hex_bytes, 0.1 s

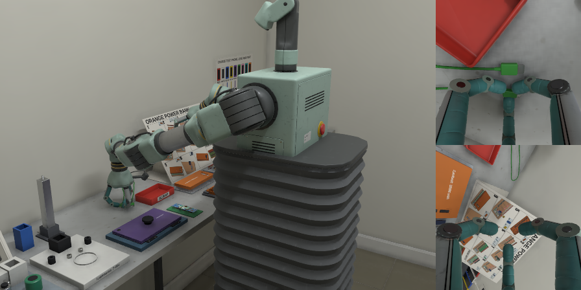R -139 441 1628, -61 68 40, -58 -73 37, 35, tips 0 -26 133, 22 13 132, -22 13 133. L -357 680 1446, 0 100 0, 64 0 -77, 14, tips 0 15 131, 12 -5 131, -15 -8 132. Base. Camera 679, 0 29 96, 100 0 0

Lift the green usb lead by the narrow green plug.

800800800800800800C088008008008008008008008008007FE8007BF800800800FFF800800800800800800800800800800800800
